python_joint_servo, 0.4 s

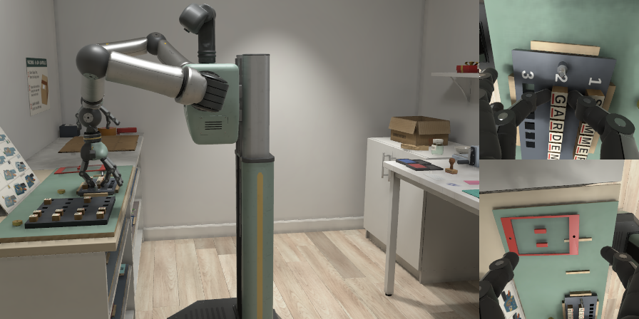R joints 144 49 -147 99 -75 30 -54, 512 -411 202, -1 -1 -100, -100 -1 1, 100, tips 0 -59 145, 23 101 130, 0 58 147, -23 102 129. L joints 108 14 -114 108 -67 14 2, 449 35 52, -5 1 -100, 100 0 -5, 17, tips 0 18 145, 23 -78 145, 0 -16 146, -23 -78 145. Torso joints 658. Base. Camera 216 1772 454, -15 -97 -19, -99 16 0
right.servo_j([2.521, 0.861, -2.557, 1.729, -1.312, 0.521, -0.941])
right.gripper.move(0.100)
right.move_thumb(0.000, -0.059, 0.145)
right.move_index(0.023, 0.101, 0.130)
right.move_middle(0.000, 0.058, 0.147)
right.move_ring(-0.023, 0.102, 0.129)
left.servo_j([1.886, 0.246, -1.991, 1.882, -1.164, 0.240, 0.042])
left.gripper.move(0.017)
left.move_thumb(0.000, 0.018, 0.145)
left.move_index(0.023, -0.078, 0.145)
left.move_middle(0.000, -0.016, 0.146)
left.move_ring(-0.023, -0.078, 0.145)
torso.move(0.658)
base.move(0.000, 0.000, 0.000)

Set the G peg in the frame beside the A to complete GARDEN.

right.servo_j([2.521, 0.862, -2.557, 1.730, -1.312, 0.520, -0.940])
right.move_thumb(0.000, -0.060, 0.145)
right.move_index(0.023, 0.103, 0.129)
right.move_middle(0.000, 0.059, 0.147)
left.servo_j([1.928, 0.257, -1.985, 1.897, -1.168, 0.277, 0.046])
left.gripper.move(0.022)
left.move_thumb(0.000, 0.022, 0.145)
left.move_index(0.023, -0.079, 0.145)
left.move_middle(0.000, -0.018, 0.146)
base.move(0.000, 0.000, -0.001)
